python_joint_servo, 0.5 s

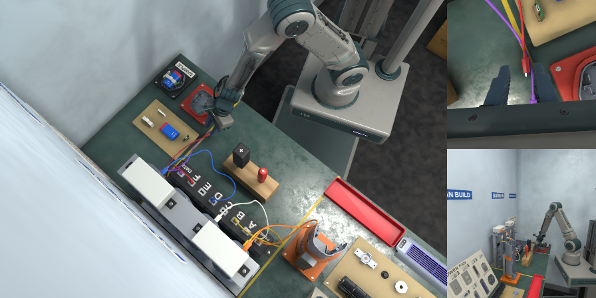R joints 54 28 -1 132 -63 -8 -132, 341 -361 61, 32 -26 -91, -63 -78 0, 29. Torso joints 464. Camera 804 -52 1351, -30 -17 -94, -37 93 -5
arm.servo_j([0.948, 0.495, -0.020, 2.299, -1.103, -0.139, -2.305])
arm.gripper.move(0.029)
torso.move(0.464)

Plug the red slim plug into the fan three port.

arm.servo_j([0.884, 0.526, -0.091, 2.294, -1.047, -0.176, -2.348])
